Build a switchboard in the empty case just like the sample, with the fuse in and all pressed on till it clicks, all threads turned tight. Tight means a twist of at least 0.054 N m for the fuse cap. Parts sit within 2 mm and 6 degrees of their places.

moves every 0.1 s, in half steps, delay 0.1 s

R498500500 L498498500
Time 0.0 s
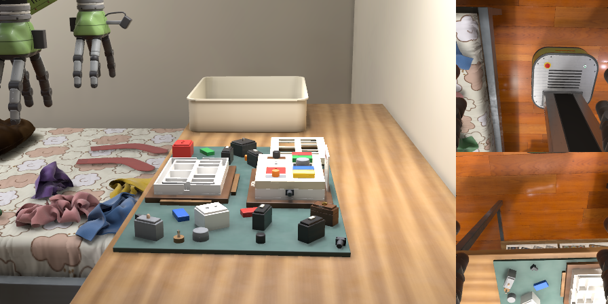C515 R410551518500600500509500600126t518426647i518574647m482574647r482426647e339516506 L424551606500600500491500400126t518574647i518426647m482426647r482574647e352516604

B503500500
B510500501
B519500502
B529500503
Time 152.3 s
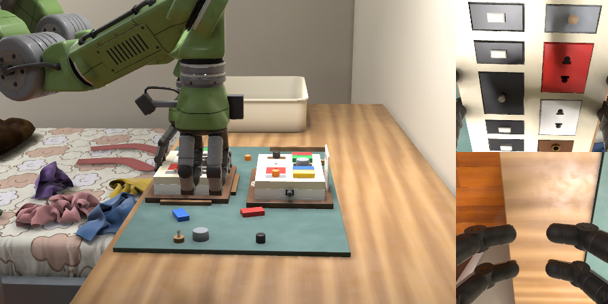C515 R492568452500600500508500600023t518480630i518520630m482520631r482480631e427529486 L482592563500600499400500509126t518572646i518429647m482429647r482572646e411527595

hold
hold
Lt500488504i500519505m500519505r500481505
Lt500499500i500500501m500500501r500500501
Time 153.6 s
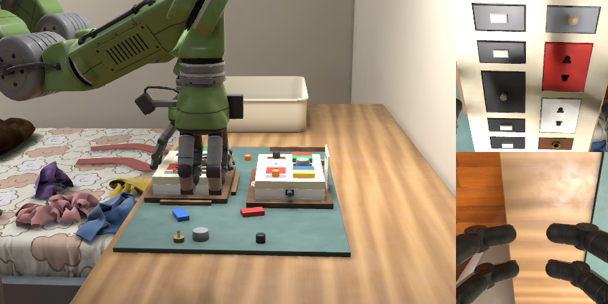C515 R492568452500600500508500600023t518480630i518520630m482520631r482480631e427528486 L481591563500600499400500509126t518579644i518422645m482422645r482579644e411526595

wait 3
L498500502
L498502502
hold
L498502500
hold
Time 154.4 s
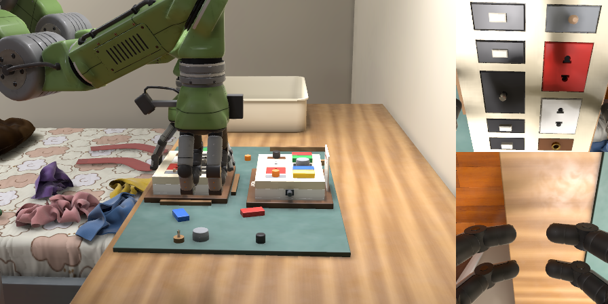C515 R492568452500600500508500600023t518480630i518520630m482520631r482480631e427528486 L481591563500600499400500509126t518579644i518422644m482422644r482578644e411527595

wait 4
L498500502
hold
hold
hold
L498482502
L499466506
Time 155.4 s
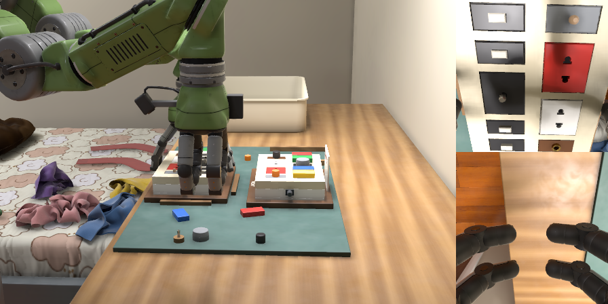C515 R492568452500600500508500600023t518480630i518520630m482520631r482480631e427528486 L481592563500600499400500509126t518579644i518422644m482422644r482578644e411527595

L503464530500512500500
L506474554502524500500
L506484556500524500500
L503494542500516500500
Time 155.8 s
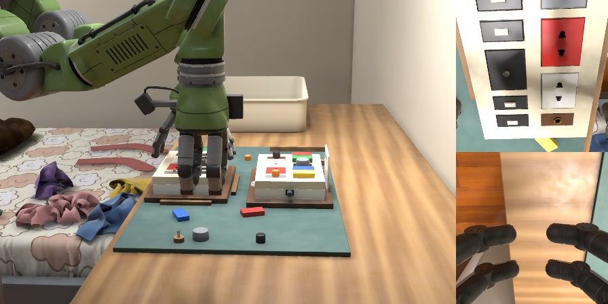C515 R492568452500600500508500600023t518480630i518520630m482520631r482480631e427528486 L482585568500600499402500518126t518579644i518422644m482422644r482578644e410525597

L500498522500508500500
hold
hold
L498500500502500500500
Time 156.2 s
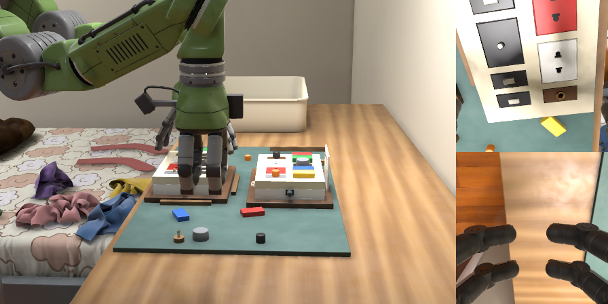C515 R492568452500600500508500600023t518480630i518520630m482520631r482480631e427528486 L483584574500600499403500525126t518579644i518422644m482422644r482578644e409525597

hold
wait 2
Lt500499500i500501500m500501500r500500501
Lt500497501i500502501m500502501r500498502
Lt500496502i500503502m500503502r500496503
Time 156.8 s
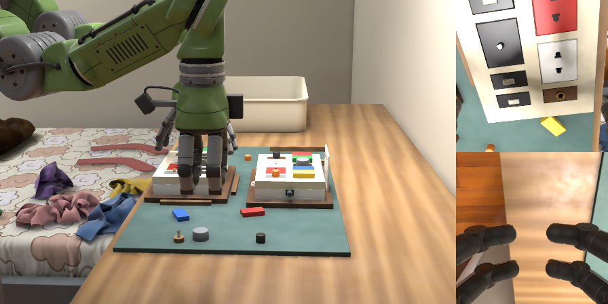C515 R492568452500600500508500600023t518480630i518520630m482520631r482480631e427528486 L483585574500600500403500525126t518579644i518422645m482422644r482579644e409525597

Lt500496502i500503502m500503502
Lr500497501
hold
Li500501500m500501500
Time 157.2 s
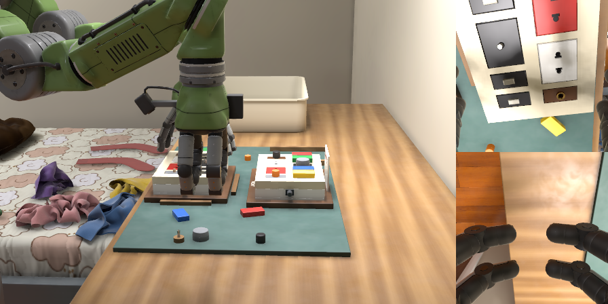C515 R492568452500600500508500600023t518480630i518520630m482520631r482480631e427528486 L483585574500600500403500525126t518574646i518425647m482425646r482574647e409525597

hold
L498498502t500497500i500503500m500503500r500497500
L501492508500504500500t500492500i500508500m500508500r500491500
L502486520500508500500t500488500i500512500m500512500r500488500
L505490544500518500500t500489500i500511500m500511500r500488500
L507498566500528500500t500492500i500511500m500511500r500489500
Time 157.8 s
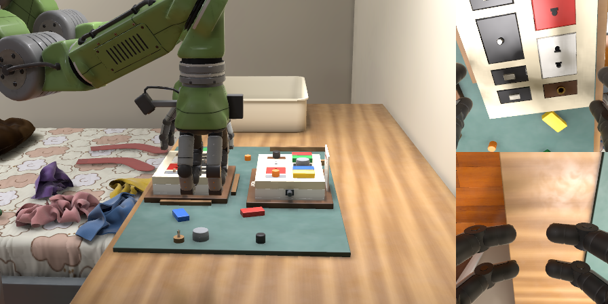C515 R492568452500600500508500600023t518480630i518520630m482520631r482480631e427528486 L483583576500600500404500528116t518566647i518434647m482434647r482565647e409525598

L509502579500534500500t500495500i500511500m500511500r500488500
L509502583500536500500t500496500i500511500m500511500r500488500
L510502585502536498500t500495500i500511500m500511500r500488499
L510502585502536498500t500493500i500511496m500511496r500488494
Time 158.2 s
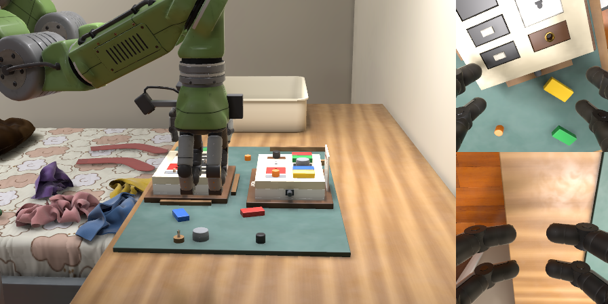C515 R492568452500600500508500600023t518480630i518520630m482520631r482480631e427528486 L485583591500600499413500549093t518557647i518448647m482448647r482551647e409526599

L510502585502536500500t500492500i500512492m500512492r500488489
L509502583502536500500t500491500i500512486m500512486r500488486
L510502585502536500500t500491496i500508490m500508490r500496494
L509502583502536500500t500491492i500503493m500503493r500497494
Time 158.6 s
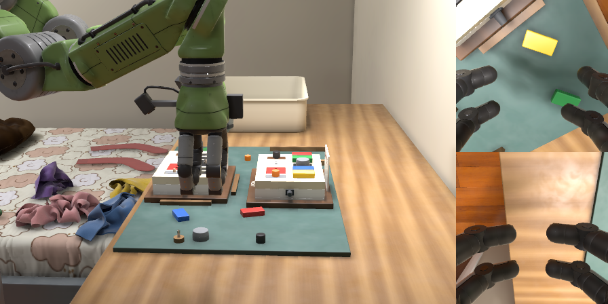C515 R492568452500600500508500600023t518480630i518520630m482520631r482480631e427528486 L487584608500600499429500570068t518547647i518463639m482463639r482535636e411528601

L509510579502536500500t500491489i500502496m500502496
L510520571502532498500t500493491
L505540548502520498500
L503556524502510500500t500498496
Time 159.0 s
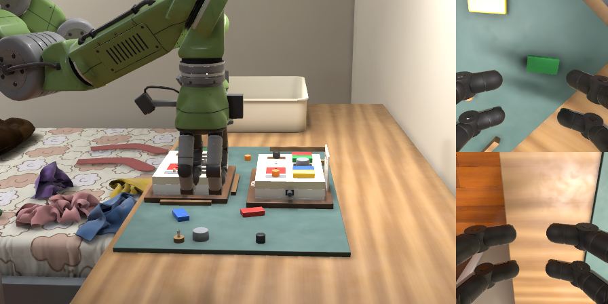C515 R492568452500600500508500600023t518480630i518520630m482520631r482480631e427528486 L490586625500600499448501586051t518535636i518468631m482468631r482531631e416530604

L499554506t500497497
L498540500t500499501i500504499m500504499r500496499
L498520498t500501501i500499500m500500501r500500501
L498506498t500499498i500499500m500499500r500501500
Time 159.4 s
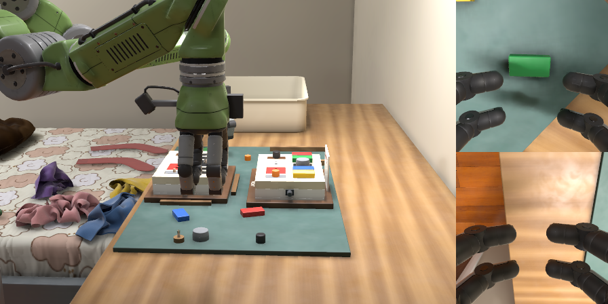C515 R492568452500600500508500600023t518480630i518520630m482520631r482480631e427528486 L490597628499600500452500588047t518532632i518469630m482469630r482531630e417534605

hold
Lm500499500r500501500
hold
hold
L500510498500502498500e500494500
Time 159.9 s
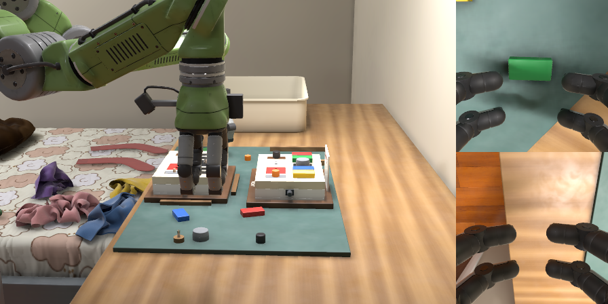C515 R492568452500600500508500600023t518480630i518520630m482520631r482480631e427528486 L490598628500600500452500588047t518531631i518468630m482468631r482532631e416534605

L500522498
L498524498
L498520500
L500512500
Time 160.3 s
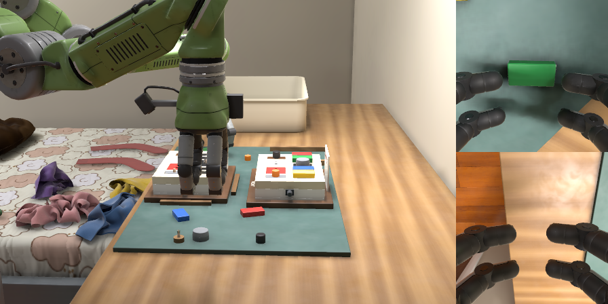C515 R492568452500600500508500600023t518480630i518520630m482520631r482480631e427528486 L490601627500600500453500588047t518531631i518468630m482468631r482532631e416534605

hold
hold
hold
Lt500496500i500505500m500506500r500494500
Lt500490500i500511500m500511500r500489500
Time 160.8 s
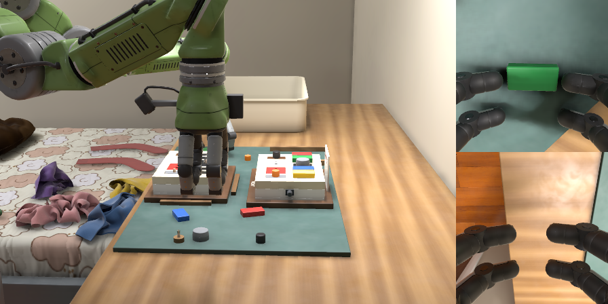C515 R492568452500600500508500600023t518480630i518520630m482520631r482480631e427528486 L490603627501600500453500588047t518531631i518468630m482468631r482532631e416534605

Lt500494500i500511500m500511500r500489500
Lt500501500i500499500m500505500r500495500
Lt500500499i500503499m500501499r500499499
Lt500497498i500506497m500503498r500497498
hold
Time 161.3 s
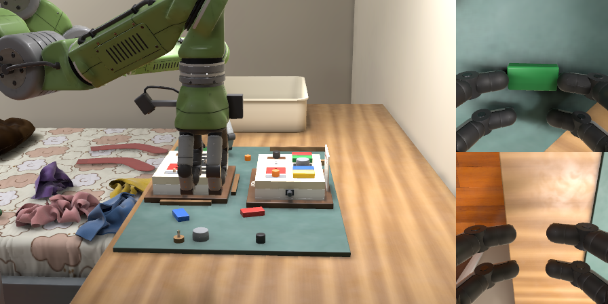C515 R492568452500600500508500600023t518480630i518520630m482520631r482480631e427528486 L490603627500600500453500588038t518527631i518473631m482478630r482522630e416534605

Lt500495499i500507498m500504499r500496499
Lt500495499i500508498m500503499r500497499
hold
L498498500
L498494500
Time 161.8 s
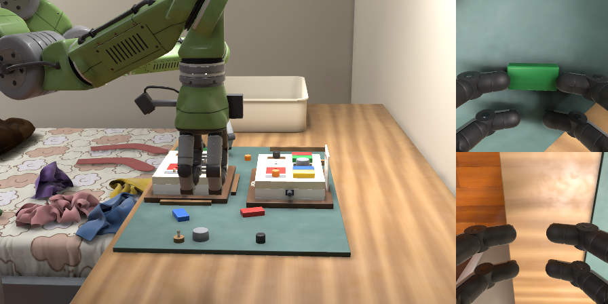C515 R492568452500600500508500600023t518480630i518520630m482520631r482480631e427528486 L490603627501600500453500588036t518526631i518475630m482483629r482517628e416534605

L498488500
L498480502
L500460500t500494497i500508497m500502499r500498499
L498432498
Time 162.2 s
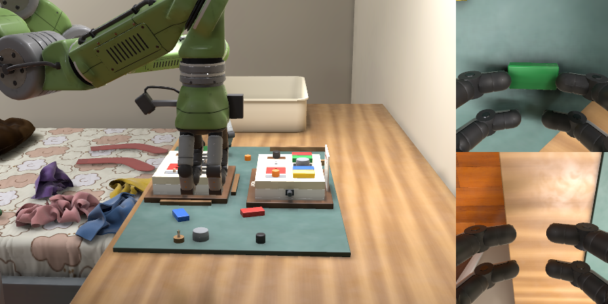C515 R492568452500600500508500600023t518480630i518520630m482520631r482480631e427528486 L490600627501600500453500588035t518526631i518475631m482483628r482517628e416534605

L498420480500488500500t500491497i500512496m500505499r500495499
L496428450500472500500
L495452422500456502500t500491497i500514495m500505499r500495499
L495478406498446502500t500491496i500515494m500504499
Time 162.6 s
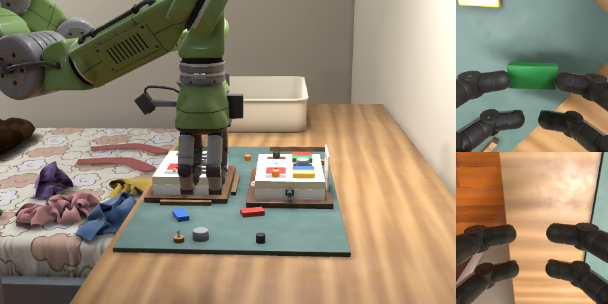C515 R492568452500600500508500600023t518480630i518520630m482520631r482480631e427528486 L490586623501600501445500584035t518525631i518475631m482487627r482513627e415529603

L496494398498442502500m500502499
L496500394498440500500t500493497i500512495m500498501r500502501
L496500394498440500500t500494497i500510496m500495502r500504502
L494500394496438500500t500495498i500508497m500494502r500506502e502492486
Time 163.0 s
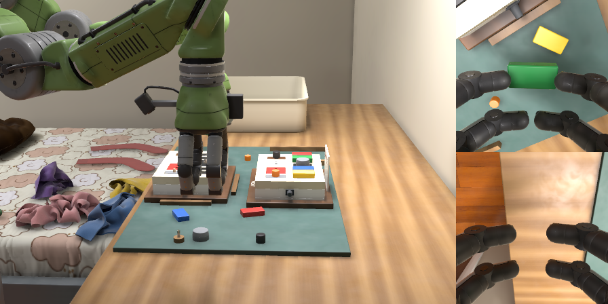C515 R492568452500600500508500600023t518480630i518520630m482520631r482480631e427528486 L490583602500600501417500555035t518525632i518475631m482490627r482510627e412525600

L493500400496442500500t500496498i500507498m500495502r500505502
L494502410498448500500i500506498m500496502
L497508434498462500500t500497498r500503501
L498518466498480498500i500505498m500498501
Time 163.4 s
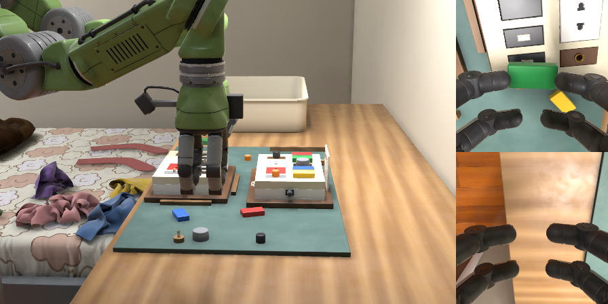C515 R492568452500600500508500600023t518480630i518520630m482520631r482480631e427528486 L489584582500600501402500518035t518525631i518475632m482484629r482516629e413523597

L497522490t500496498i500508497m500501499r500499500
R498498502 L498512498498498500500t500494498i500511496m500504498r500496499
L498502500t500491496i500514493m500508496r500492496
Lt500489496i500516493m500508496r500492496
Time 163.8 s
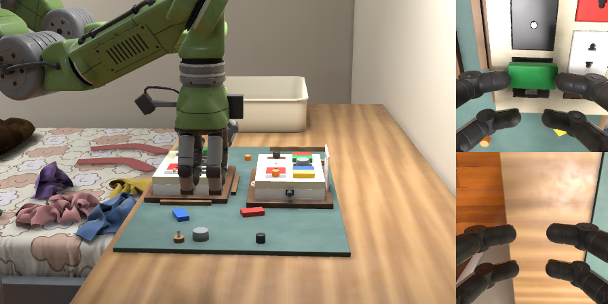C515 R492568452500600500508500600023t518480630i518520630m482520631r482480631e427528486 L489587577500600500400500508035t518526631i518475632m482484629r482516629e414524597

Lt500490496i500515493m500505498r500495497
L498500500t500492497i500513495m500500501r500501501
L500504498t500494497i500510495m500496502r500504502
L500508498i500508497m500494503r500506503
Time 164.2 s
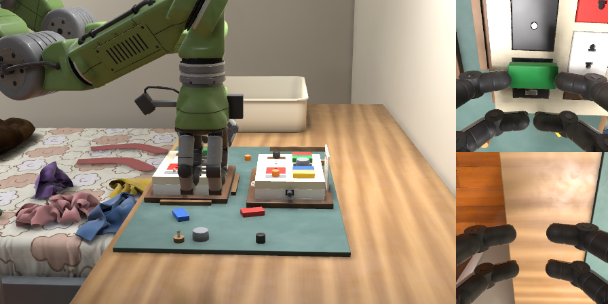C515 R492568452500600500508500600023t518480630i518520630m482520631r482480631e427528486 L489587577500600500400500508035t518526632i518475632m482490626r482509626e414524597

L498508500t500496497i500507497m500494502r500505502
L498506502t500496499i500506498r500505502
L498506502m500497501
Lt500497499i500505498m500497501r500503501
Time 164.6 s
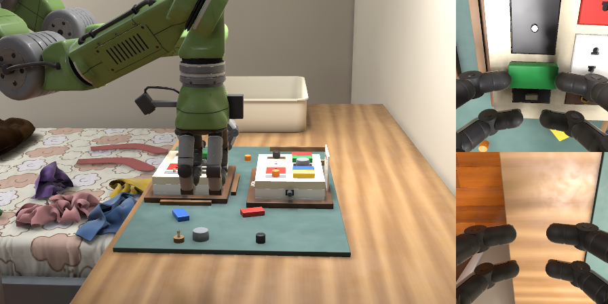C515 R492568452500600500508500600023t518480630i518520630m482520631r482480631e427528486 L489589577500600500400500508035t518526631i518475632m482484629r482516629e414524596

Lt500496498m500499500r500501500
Lt500494497i500509496m500503499r500497499
Lt500492496i500512494m500507497r500493497
Lt500489496i500516493m500509496r500490496
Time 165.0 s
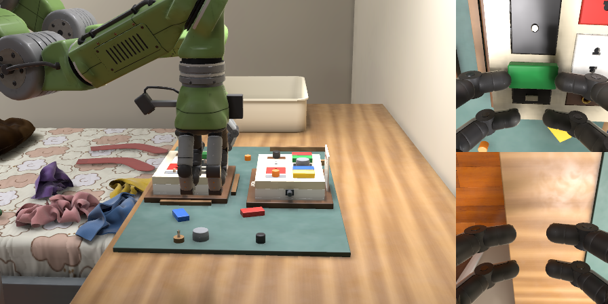C515 R492568452500600500508500600023t518480630i518520630m482520631r482480631e427528486 L489589577500600500400500508035t518526631i518475631m482483629r482517629e414524596

L498504500t500489495i500517492m500508496r500492496
L498510500t500490496i500515494m500503499r500497499
L498514502t500492497i500513495m500498502r500502502
L498520502t500493498i500510497m500494503r500506503
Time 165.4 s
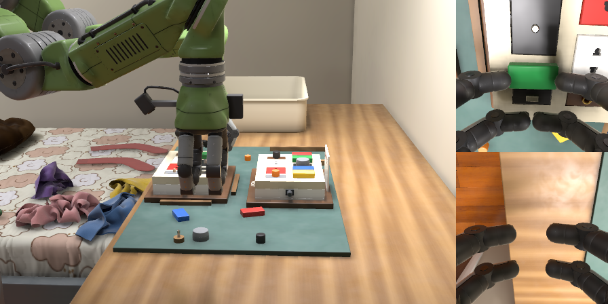C515 R492568452500600500508500600023t518480630i518520630m482520631r482480631e427528486 L489589577500600500400500508035t518526631i518475631m482492625r482508625e414524596

L496522502t500494499i500508498m500494503r500506503
Lt500495499i500506499m500494502r500506502
L496514502
L496506502t500494499i500508498m500499500r500501500
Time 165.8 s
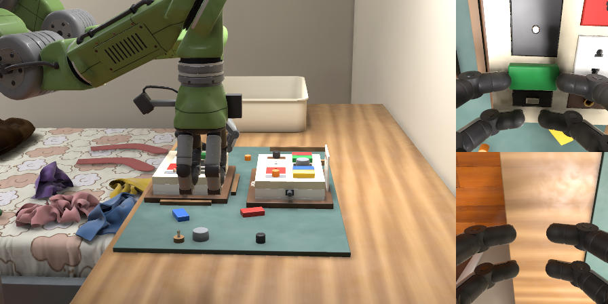C515 R492568452500600500508500600023t518480630i518520630m482520631r482480631e427528486 L489590577501600499400501509035t518526630i518475630m482486629r482514629e415525596

L496500502t500492498i500511497m500504498r500497498
L496492502t500489497i500516495m500508496r500492496
L496490502t500488496i500518493m500509496r500491496
Li500517493m500505498r500495498
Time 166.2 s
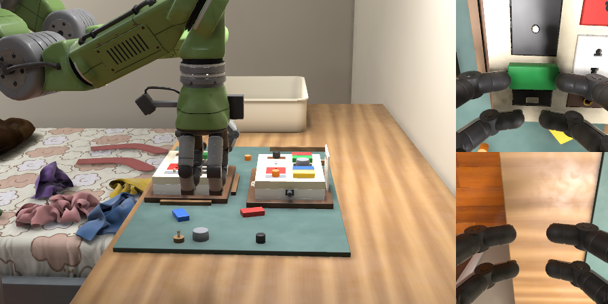C515 R492568452500600500508500600023t518480630i518520630m482520631r482480631e427528486 L489590577500600499400500508035t518526631i518475631m482487627r482513627e414524596

Lt500491496i500514494m500499501r500501501
Lt500493497i500512495m500495503r500505503
Lt500495497i500510496m500493503r500507503
Lt500497499i500505498m500498501r500502501
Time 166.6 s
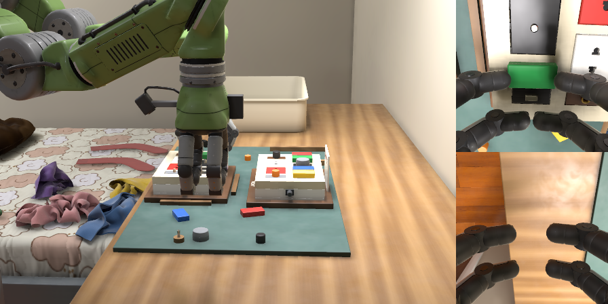C515 R492568452500600500508500600023t518480630i518520630m482520631r482480631e427528486 L489589577500600500400500508035t518525632i518475632m482490626r482510627e414524596

Lt500500499i500501500m500504498r500496498
Lt500501500i500499500m500504498r500496498
Lt500502500i500498500m500502498r500498498
Lt500503500i500497500m500498499r500502499
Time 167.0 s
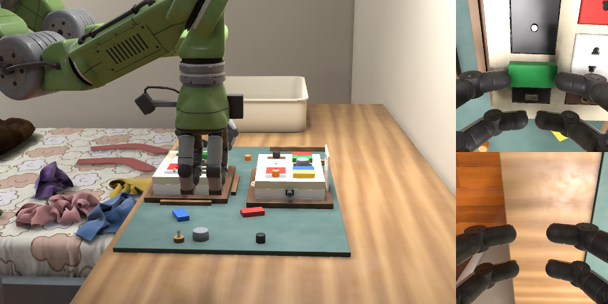C515 R492568452500600500508500600023t518480630i518520630m482520631r482480631e427528486 L489589577500600500400500508035t518526632i518475632m482490626r482510627e414524596

Lt500505499i500493499m500486502r500514502
Lt500506500i500492502m500481504r500518504
Lt500503500i500495500r500516504
Li500499499m500490503r500510503
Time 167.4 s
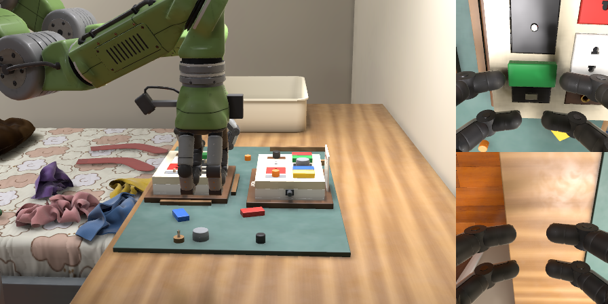C515 R492568452500600500508500600023t518480630i518520630m482520631r482480631e427528486 L489589577500600500400500508046t518531631i518469632m482480628r482520628e414524597

Lt500499499i500503497r500505501
Li500502498
L498502500m500499500
Lt500499500m500499500
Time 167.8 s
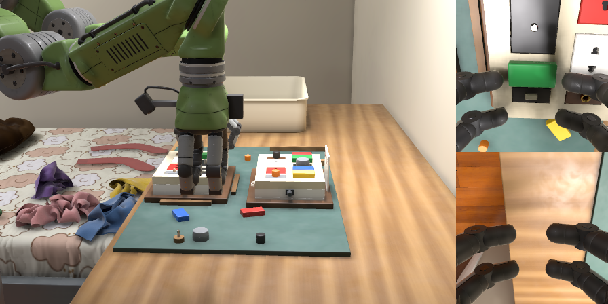C515 R492568452500600500508500600023t518480630i518520630m482520631r482480631e427528486 L489589577500600500400500508047t518531631i518469631m482471631r482530630e414524597

hold
hold
L500486504
L505476511
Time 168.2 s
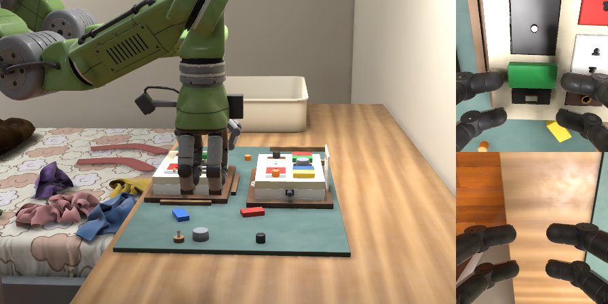C515 R492568452500600500508500600023t518480630i518520630m482520631r482480631e427528486 L489589577500600500400500508045t518530631i518469630m482470631r482530630e414524596

L520480538
L536492566
L548498583
L552498589
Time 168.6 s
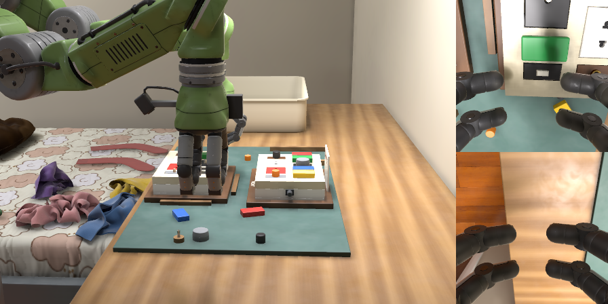C515 R492568452500600500508500600023t518480630i518520630m482520631r482480631e427528486 L493586584500600500400500508045t518530631i518469630m482470631r482530630e417523597

L553498591
L553498591502502498500
L550504587
L545512577
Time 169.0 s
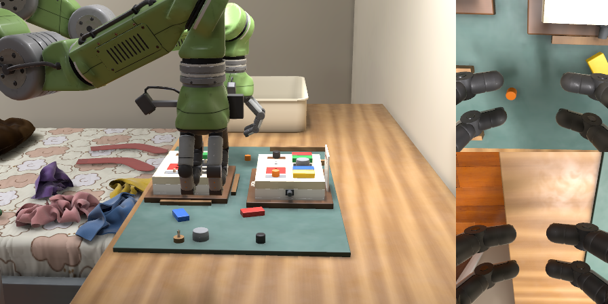C515 R492568452500600500508500600023t518480630i518520630m482520631r482480631e427528486 L504586602500600499400500509045t518530631i518469630m482470631r482530630e427523601

L530532553
L513550527
L501550510
L498538502
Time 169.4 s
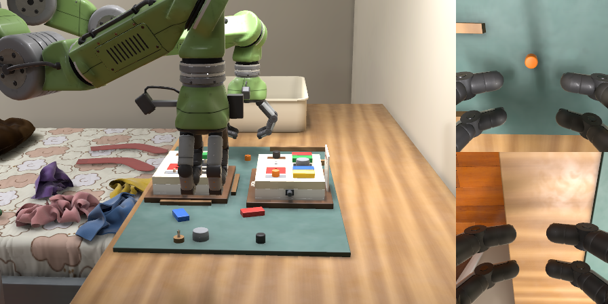C515 R492568452500600500508500600023t518480630i518520630m482520631r482480631e426528486 L511592614500600499400500509045t518530631i518469630m482470631r482530630e435524604

L498520498
L498506498
hold
hold
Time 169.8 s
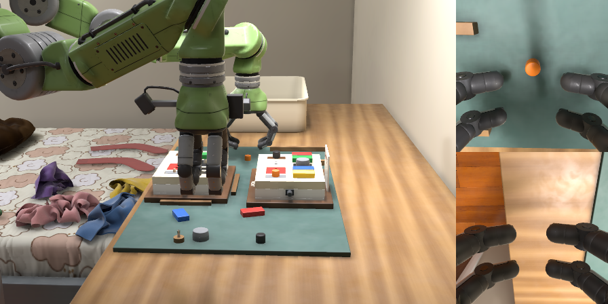C515 R492568452500600500508500600023t518480630i518520630m482520631r482480631e426528486 L512597614500600500400500509045t518530631i518469630m482470631r482530630e435525604

L498506500t500496500i500503500m500503500r500497500
L498514498t500494500i500508500m500508500r500492500
L498522498i500511500m500510500r500490500
L500526500t500497500i500505500m500505500r500495500
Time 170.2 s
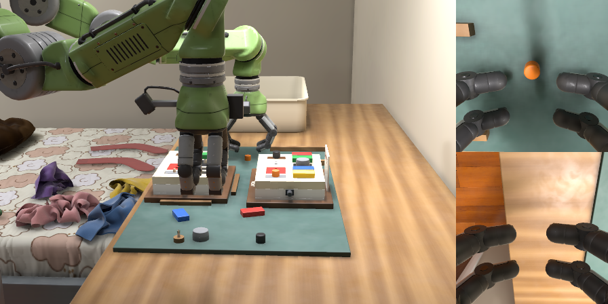C515 R492568452500600500508500600023t518480630i518520630m482520631r482480631e426528486 L511599614500600500400500509037t518526631i518474630m482474631r482526630e435526604

L498522500t500498500i500505500m500505500r500496500
L498514500t500498500
L498506500t500497500m500502500
L498502500t500496500
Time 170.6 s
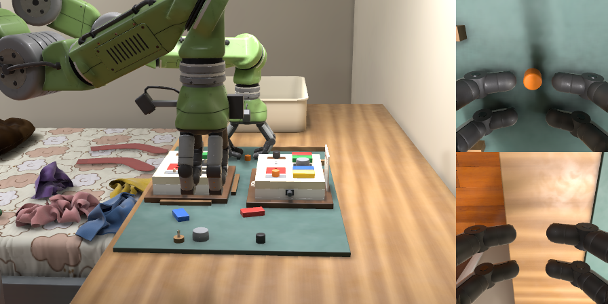C515 R492568452500600500508500600023t518480630i518520630m482520631r482480631e426528486 L511604614500600500400500509027t518523631i518480630m482480631r482520630e436527604

Lt500498499i500504499m500504499r500496499
Lt500499500i500501500m500501500r500499500
Lt500499499i500503499m500503499r500497499
Lt500498501i500501501m500502501r500499501
Lt500495500i500504500m500504500r500496500
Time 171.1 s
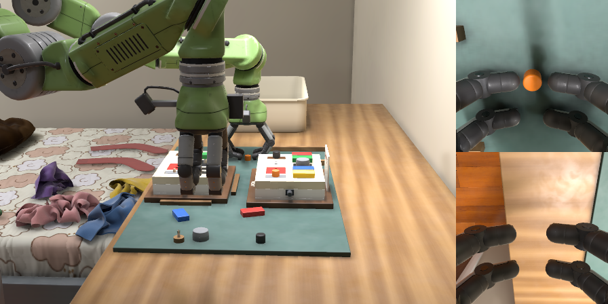C515 R492568452500600500508500600023t518480630i518520630m482520631r482480631e426528486 L511604614500600500400500509022t518520630i518482630m482482630r482518630e436527604

Li500504501m500504501r500496501
Lt500495500i500505500m500505500r500495500
Lt500496500i500505500m500505500r500495500
Lt500501500i500501500m500505500r500495500
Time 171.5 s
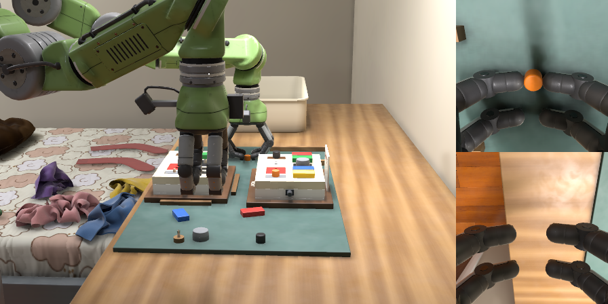C515 R492568452500600500508500600023t518480630i518520630m482520631r482480631e426528486 L512604614500600500400500509013t518515631i518486631m482487631r482514631e436527604

Lm500505500r500495500
Li500500499m500505500r500495500
Lm500505500r500495500
Lt500497499i500503499m500502499r500498499
